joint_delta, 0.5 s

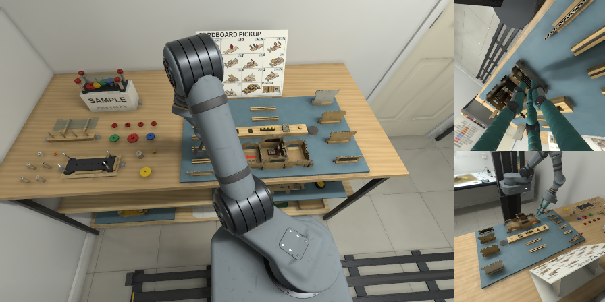R joints -50 26 37 121 -54 50 47, 452 105 81, 0 -50 -87, 2 87 -50, 16. Torso joints 774. Base. Camera 10 165 775, 54 -3 -84, -6 -100 0

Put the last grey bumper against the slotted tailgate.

R473541469459647534578512
